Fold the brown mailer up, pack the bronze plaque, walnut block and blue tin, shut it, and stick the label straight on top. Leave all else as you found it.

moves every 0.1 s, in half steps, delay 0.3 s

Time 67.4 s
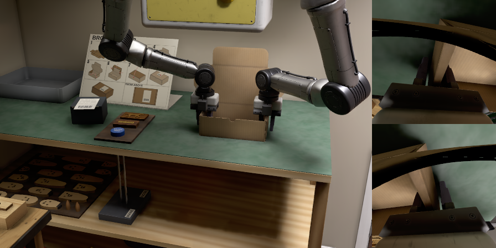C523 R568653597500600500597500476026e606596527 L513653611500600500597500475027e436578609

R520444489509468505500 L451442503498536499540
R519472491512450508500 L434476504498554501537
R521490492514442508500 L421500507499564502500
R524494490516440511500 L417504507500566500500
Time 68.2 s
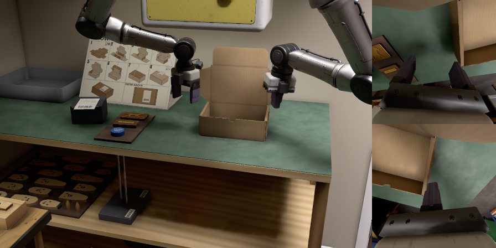C523 R573631594489599511597508524000e623587522 L493631613500600500571500429076e417561616

R527498487516440511500 L401520532499560502500
R527498487516440511500 L392526544499556502500
R525496486518440509500 L386530550500554500500
R525496486516442509500 L388530555500554500500
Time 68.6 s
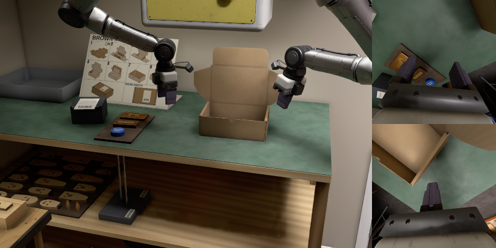C523 R579630591477596515578509562000e634578518 L476634617500600500533500406076e405550614

R527498485514444508500 L395530553500552500500e470464487
R524498488512450508500 L407528548500548500500
R517498492509466507500 L435518531500532500500
R508500494505482504500 L466510515500518500500
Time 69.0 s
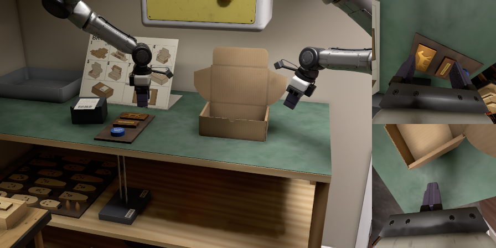C523 R584630588465593513546504589000e643569515 L453640628500600500495500400076e394542610

L488504505
R501500498500498500500
hold
hold
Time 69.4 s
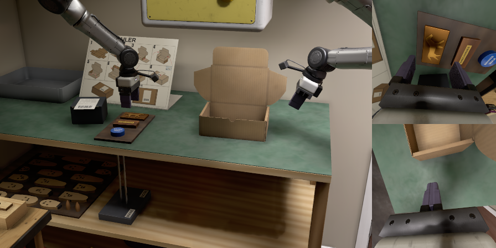C523 R587629586459591511526500597000e646564514 L442643634500600500475500403076e391538608

hold
hold
R499502502
R499502504
R499500504
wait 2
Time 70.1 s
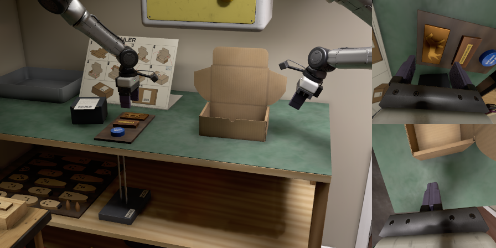C523 R587629586459591510525500597000e646564514 L442643634500600500475500403076e391538608

hold
L515534500
L528566498500502500500
L526574495
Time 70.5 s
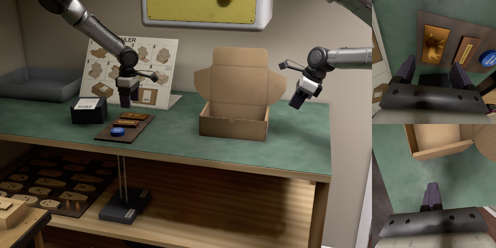C523 R587629587459591510525500597000e646564515 L442643634500600500475500403076e391538608

L509552498
L498526501
hold
L502502501
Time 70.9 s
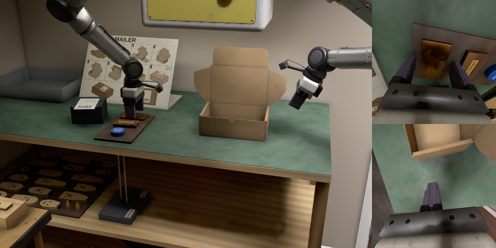C523 R587629586459591510525500597000e646564515 L446654633500600500474500403076e397545611

L500500500500500500472
hold
hold
hold
hold
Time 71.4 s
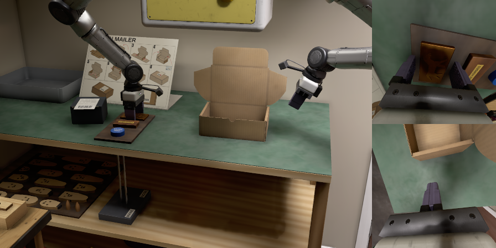C523 R587629587459591510525500597000e646564515 L445657634500600500474500403076e398547611

hold
hold
hold
L500498500
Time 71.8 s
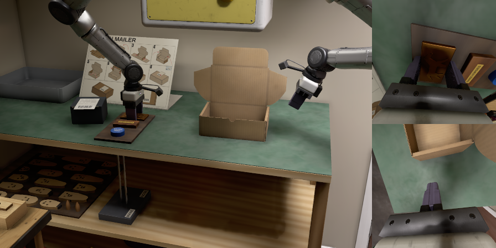C523 R587629587459591510525500597000e646564515 L445656634500600500474500403056e398547611

L500488500
L500476500
L499460502
L501452502
L499456502
L499472502
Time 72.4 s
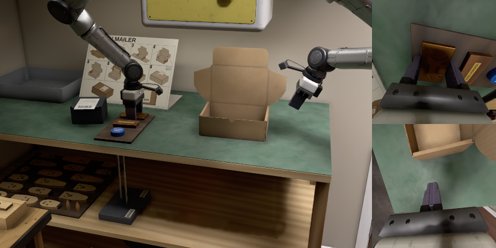C523 R587629586459591510525500597000e646564515 L445655633500600500474500403056e397546611

L499486502
hold
hold
L500498500
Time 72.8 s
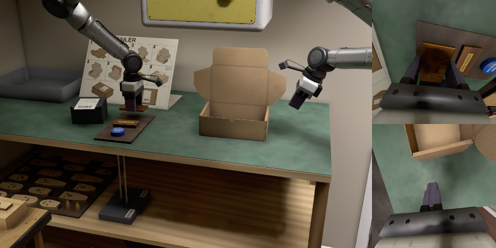C523 R587629587459591510525500597000e646564515 L445647634500600500474500403056e394541610

L502490499
L510448495e486472498
L524406490500496500500e476454495
R499500502 L553414476500472500500e491474502
L583452457500448500500
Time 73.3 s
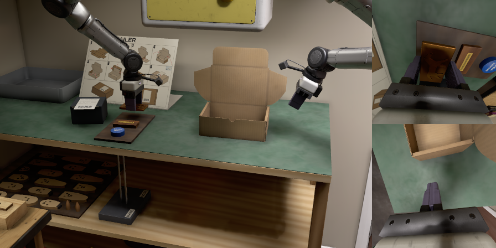C523 R587629587459591510525500597000e646564515 L446646633500600500474500403056e394541610

L610482442500436500500
L620490443500434500500
L625494448500432500500
L628496453500432500500e584568532
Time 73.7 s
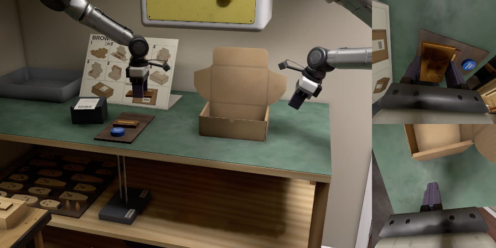C523 R587629587459591510525500597000e646564515 L455632628500600500492500400056e392537610

L629496462500432500500e593568531
L629498472501430498500e601568525
L629498479501430498500e604568515
L628498481500430500500e610566507
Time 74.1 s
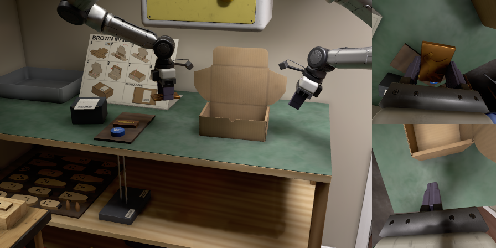C523 R587629587459591510525500597000e646564515 L480631617500600500539500408056e406550616

L630496483500430500500e615562500
L623502483501434498500e613558491
L600522485501446498500e593552481
L569550491500460500500e568544474
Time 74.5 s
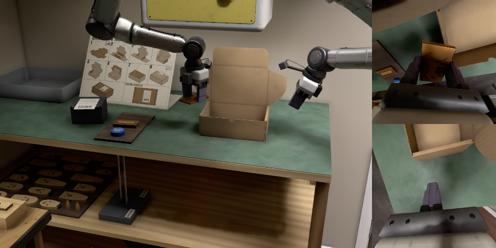C523 R587629587459591510525500597000e646564515 L506631611500600500578500437056e428564619

L530574496500478500500e537536473
L502588501e516528473
L487586502e505522476
L489572503e504518478
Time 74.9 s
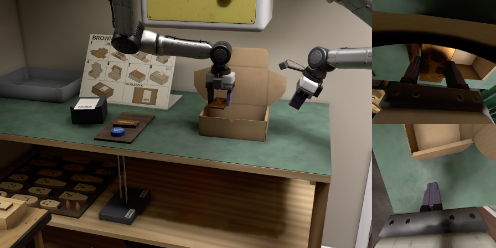C523 R587629587459591510525500597000e646564515 L528635608500600500596500472056e447575615

L491554502e504514485
L495540503500500500510
L497522503500500500508
hold
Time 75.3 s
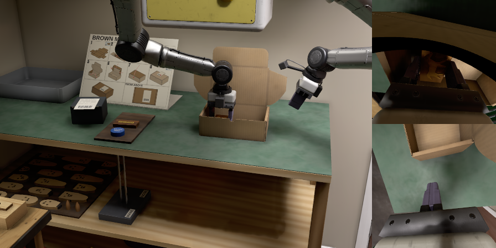C523 R587629587459591510525500597000e646564515 L528653608500600500597500475056e450580610

L498500499
hold
hold
hold
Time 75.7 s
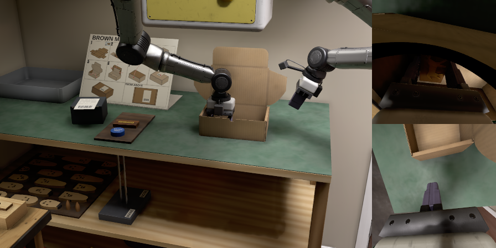C523 R587629587459591510525500597000e646564515 L527658608500600500597500475058e451582608

hold
L500448500
L499396502500500500503
L492368506e468458541
L476382504500506500500e461454541
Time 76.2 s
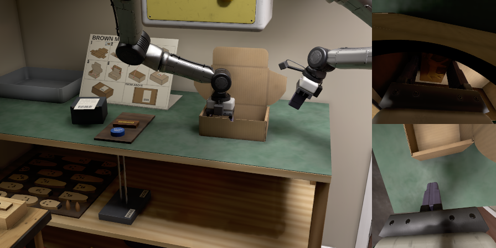C523 R587629587459591510525500597000e646564515 L527658608500600500597500475064e451582608

L442422506500530500500
L409464511500552500500
L383492516499564502500
L377500517499566502500
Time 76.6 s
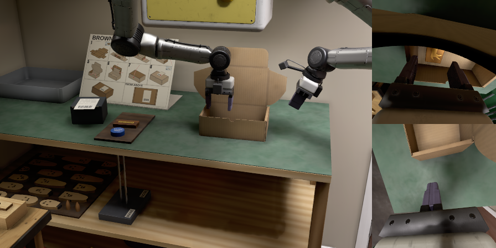C523 R587629587459591510525500597000e646564515 L525636609500600500596500474067e445574615

L377504517498566501500e395436497
L377506515498566499500e399432490
L375510514500566500500e404434481
L373514507500564500500e409440470
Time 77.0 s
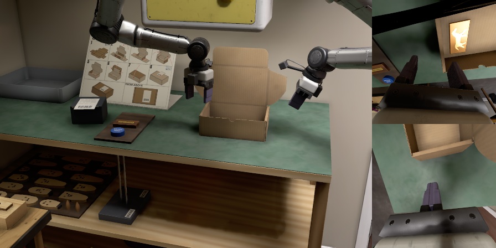C523 R587629587459591510525500597000e646564515 L504631612500600501578500438067e425564618

L373520501500560500500e415444463
L373524495500554500500
L373530493500552500500
L374530489499552502500
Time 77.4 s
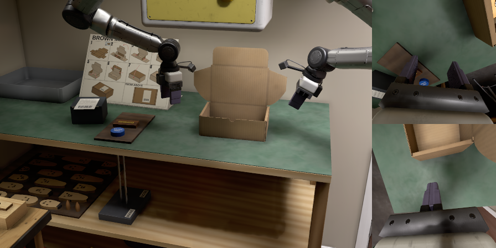C523 R587629587459591510525500597000e646564515 L478633615500600500542500409067e405550615

L381530489499550502500
L393526490500544500500
L427518494500530500500
L461510497500516500500
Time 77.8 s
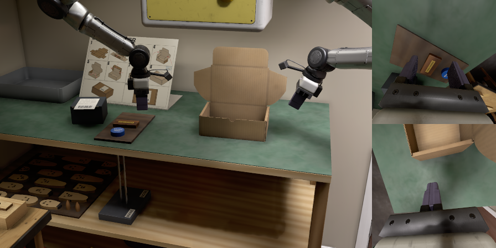C523 R587629587459591510525500597000e646564515 L452639614500600500505500400067e390541606

L488504499
hold
hold
hold
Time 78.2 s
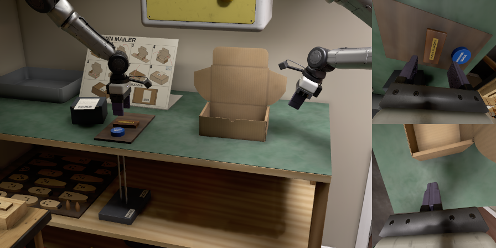C523 R587629587459591510525500597000e646564515 L436643613500600500482500402067e383536600

L516536502
L527568501500502500500e541550531
L525574499e544552529
L508552500
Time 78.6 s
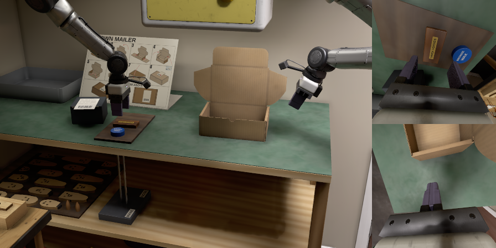C523 R587629587459591510525500597000e646564515 L436645613500600500482500402067e384537600

L498528499
hold
hold
L500498500500500500472
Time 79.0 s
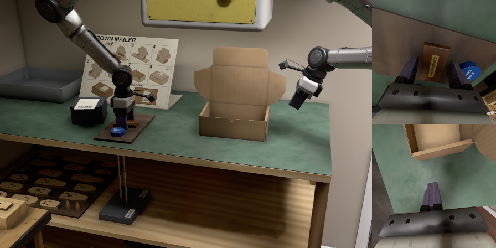C523 R587629587459591510525500597000e646564515 L439656613500600500481500402067e391544604

hold
L500500500
hold
hold
hold
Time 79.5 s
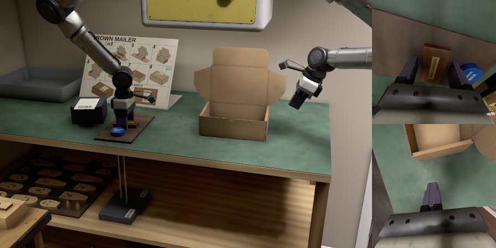C523 R587629587459591510525500597000e646564515 L440657613500600500481500402063e391545604

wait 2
L500498500500500500494
L500488500
L500476500
L499462502
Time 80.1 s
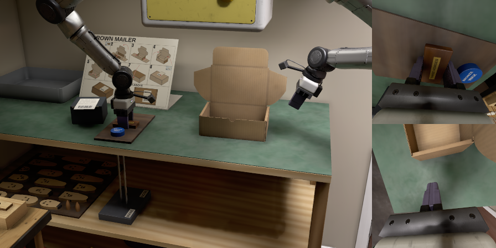C523 R587629587459591510525500597000e646564515 L440657613500600500481500402044e391545604

L500454500
L498462499
L498476499
hold
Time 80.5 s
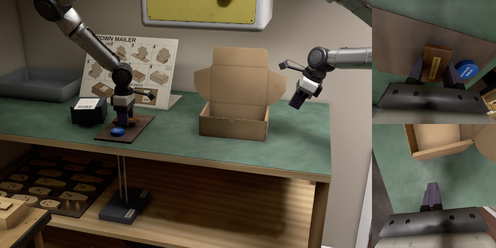C523 R587629587459591510525500597000e646564515 L440652613500600500481500402044e389543603

hold
hold
L510452501
L524408503500496500500
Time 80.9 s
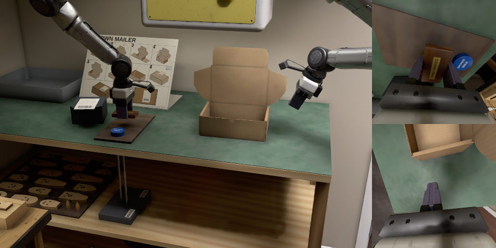C523 R587629587459591510525500597000e646564515 L439647613500600500481500402044e386539602

L556412508502476501500
L593450508500456500500
L622480510500444500500e563546557
L630492512500440500500e579556564
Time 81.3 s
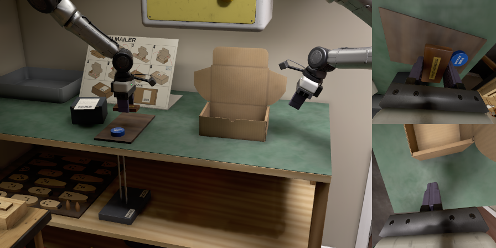C523 R587629587459591510525500597000e646564515 L442638613500600500482500402044e384535601

L631496508500442500500e587560560
L632496503500444500500e592564549
L630498496500448500500e596564542
L630498489501450498500e603564534
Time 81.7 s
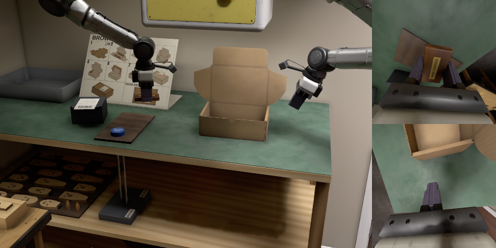C523 R587629587459591510525500597000e646564515 L463631615500600500517501402044e394541610

L630500481501452498500e607562526
L631500479501452498500
L629500477500454500500
L627500476500454500500
